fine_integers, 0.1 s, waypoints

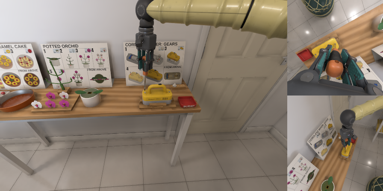R 715 96 252, 0 1 -100, 54 84 1, 30. Camera 135 13 514, 78 12 -61, 16 -99 0
71456,9564,25223,-8775,-30102,-169,2997

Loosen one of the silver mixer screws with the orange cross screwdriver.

71469,9637,25302,-15534,-27174,-130,2112
